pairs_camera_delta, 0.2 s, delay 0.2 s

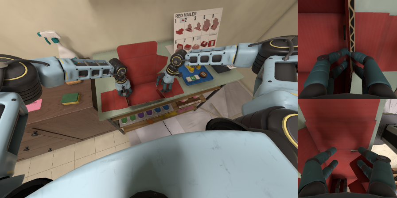R 82 -76 649, -28 53 80, 27 84 -46, 50, tips 19 -33 131, 19 33 131, -19 33 131, -19 -33 131. L -152 -38 651, -3 48 88, -96 22 -16, 0, tips 19 3 130, 19 -7 130, -19 -4 131, -19 9 131. Base. Head -17 61. Camera 572, 3 -49 -87

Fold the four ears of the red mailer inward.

R: position x=-30 y=+20 z=+4 rotation rx=+1.7 ry=+4.9 rz=-2.6 grip=+1 thumb thumb_x=+0 thumb_y=+0 thumb_z=+0 index index_x=+0 index_y=+0 index_z=+0 middle middle_x=+0 middle_y=+0 middle_z=+0 ring ring_x=+0 ring_y=+0 ring_z=+0 | L: position x=+0 y=+5 z=+8 rotation rx=-0.6 ry=+0.3 rz=+0.0 thumb thumb_x=-1 thumb_y=-14 thumb_z=-8 index index_x=+0 index_y=+21 index_z=-12 middle middle_x=+0 middle_y=+22 middle_z=-13 ring ring_x=+0 ring_y=-22 ring_z=-13 | base forward=+0 left=+0 turn_left=+0.0 | head pan=+0.1 tilt=-0.1
